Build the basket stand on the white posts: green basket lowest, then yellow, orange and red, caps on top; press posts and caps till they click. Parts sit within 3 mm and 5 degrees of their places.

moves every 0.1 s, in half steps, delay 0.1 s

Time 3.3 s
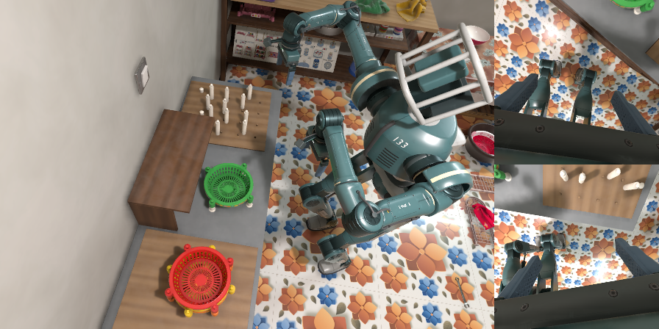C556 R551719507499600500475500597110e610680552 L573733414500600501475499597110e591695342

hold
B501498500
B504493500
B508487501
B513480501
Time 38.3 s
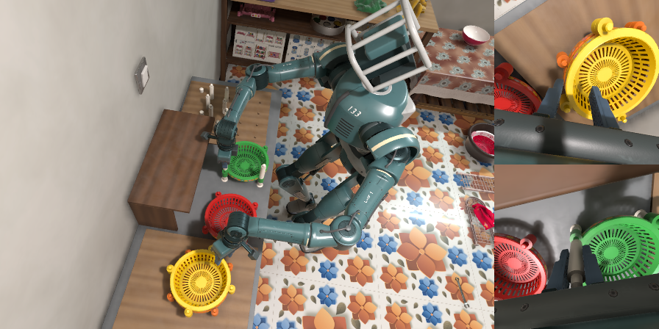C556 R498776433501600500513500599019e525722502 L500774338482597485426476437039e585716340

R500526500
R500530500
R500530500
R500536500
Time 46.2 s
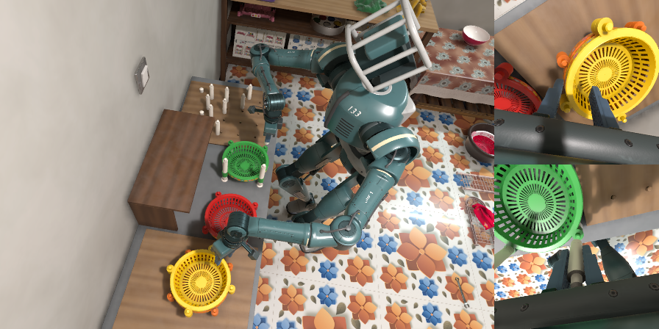C556 R540771465501600501513499599019e529724538 L500774338482597485426476437039e585716340

hold
R498516504
R497530508
R499534508
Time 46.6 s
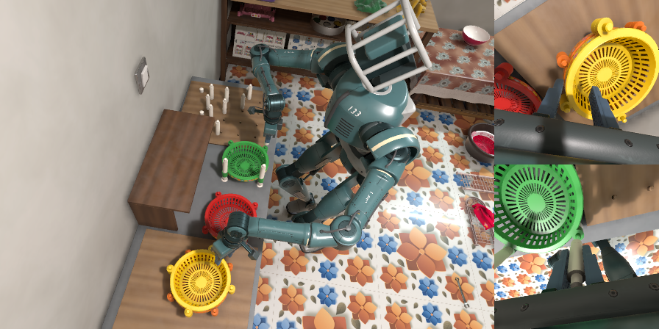C556 R540773465501600500513500599019e530724538 L500774338482597485426476437039e585716340

R500528504
R500524502
R500522500
R500524500
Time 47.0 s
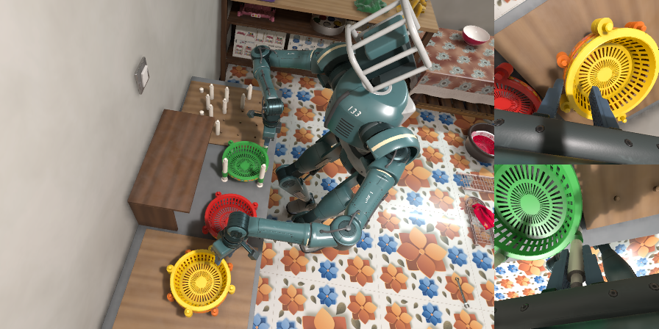C556 R540778466501600500513500599019e531727540 L500774338482597485426476437039e585716340

R500526500
R500526500
R500530500
R500532500
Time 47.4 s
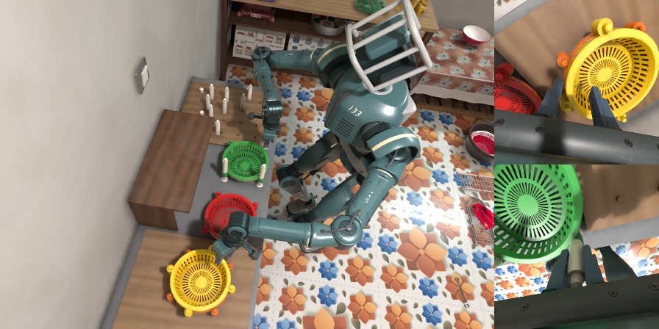C556 R540781466500600500513500599019e532729540 L500774338482597485426476437039e585716340

hold
L498502500
hold
R500528500
R500516500
R500504500500500500521
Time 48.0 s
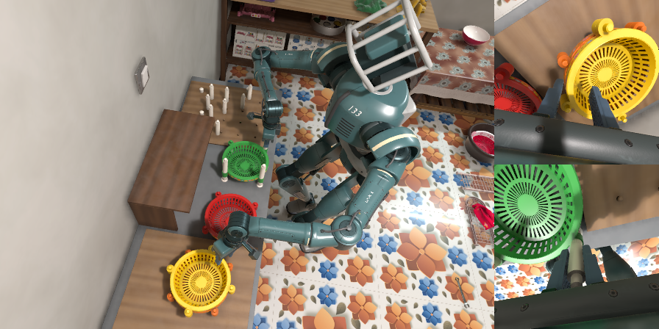C556 R540781466500600500513500599019e532729540 L500774338482597485426476437039e585716340

R500502500
hold
hold
R500494500
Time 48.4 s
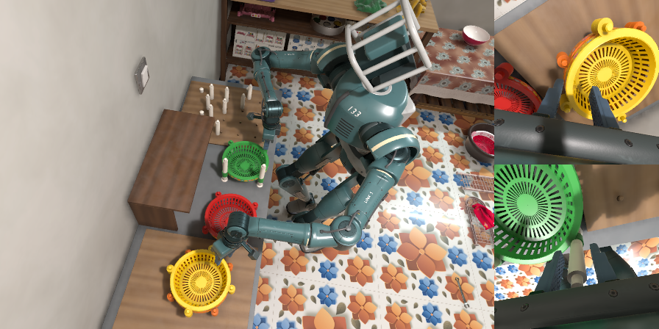C556 R540781466501600500513500599040e532729540 L500774338482597485426476437039e585716340

R500480500
R500460500
R500434500
R500420500502500500500
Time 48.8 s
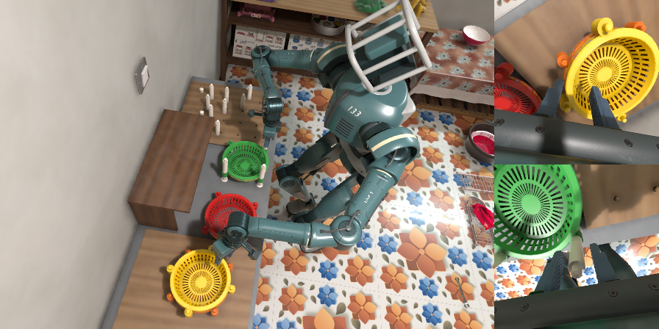C556 R540776466500600500513500599040e531728540 L500774338482597485426476437039e585716340

R494424503
R489444509
R480468516e502476520
R474488522e507482527
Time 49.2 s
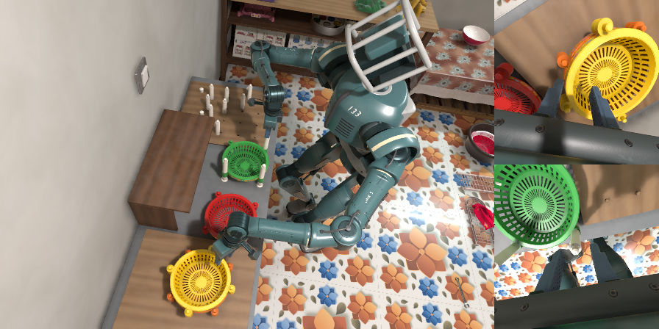C556 R539761467500600500513500599040e529721539 L500774338482597485426476437039e585716340

R461502532
R445508545
R430510558
R419514565
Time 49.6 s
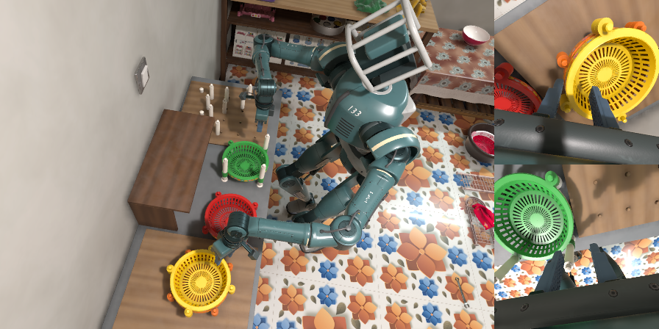C556 R529762475500600500513500599040e532718547 L500774338482597485426476437039e585716340

R415516568
R415514570
R415514570
R415514568
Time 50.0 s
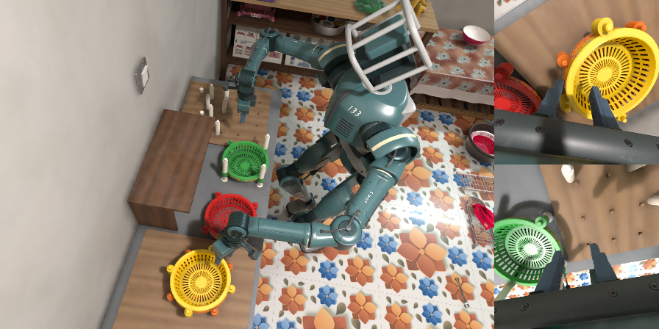C556 R512764489500600500513500599040e538717557 L500774338482597485426476437039e585716340

R415516570
R417514566500498502500
R415514568
R415514566
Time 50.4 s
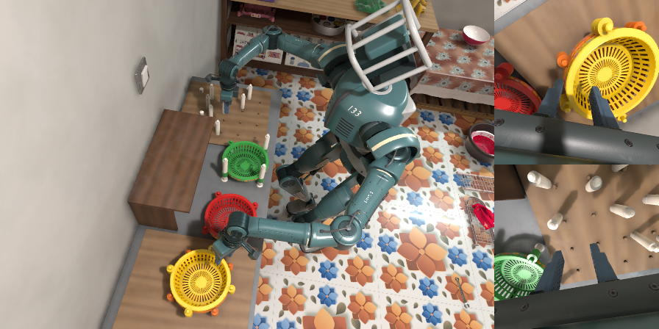C556 R494767503500600500512500599040e541717561 L500774338482597485426476437039e585716340

R424512561
R435512552e489494489
R455516534
R474520518
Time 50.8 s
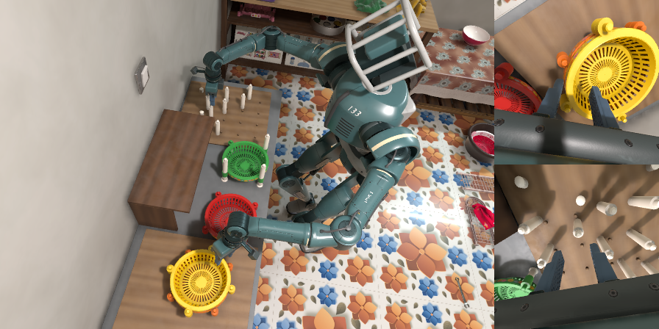C556 R479770516500600500512500599040e540717560 L500774338482597485426476437039e585716340

R491516507
hold
hold
hold
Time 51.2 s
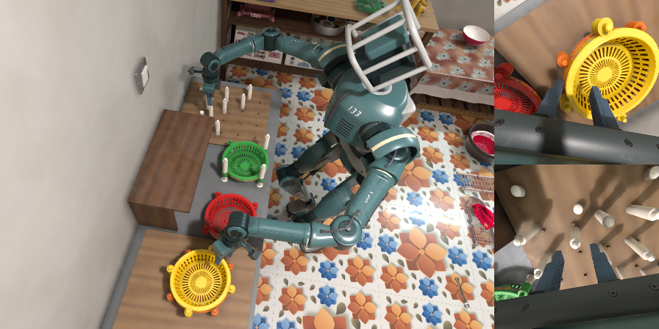C556 R477773517499600500512500599040e540717559 L500774338482597485426476437039e585716340

R500516498
R500536498
R500556498
R500568498498500500500
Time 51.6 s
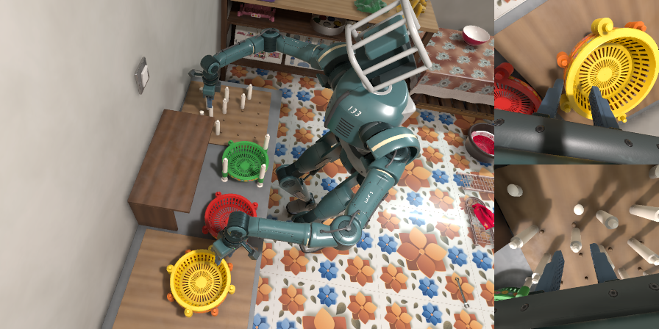C556 R477778517499600500512500599040e540719559 L500774338482597485426476437039e585716340

R502570498
R502564498
R500550498
R500536500
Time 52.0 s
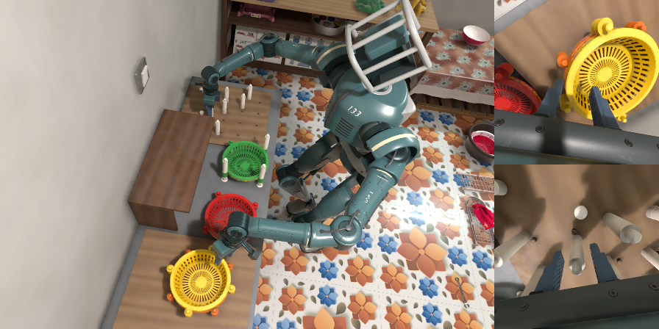C556 R477791517500600499512501599040e540724557 L500774338482597485426476437039e585716340

R500518500500500500500
hold
hold
R500498500500500500460
hold
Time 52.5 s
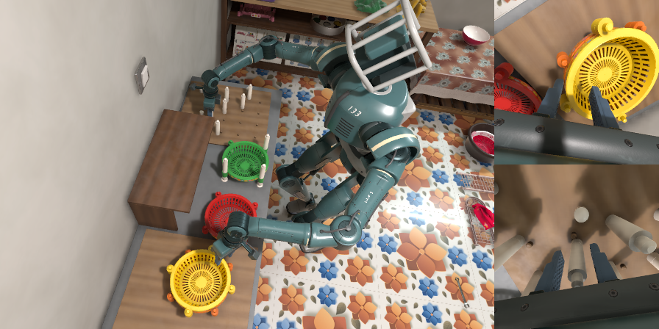C556 R477795517500600500512500599040e540726556 L500774338482597485426476437039e585716340

hold
hold
hold
hold
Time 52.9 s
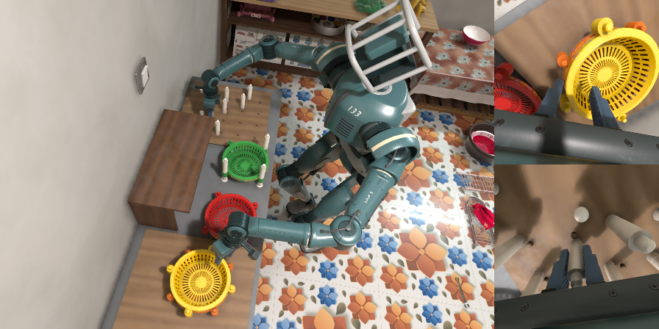C556 R477795517500600500512500599019e540726556 L500774338482597485426476437039e585716340

R500498500
R500482498
R503460494
R510436481e497472508
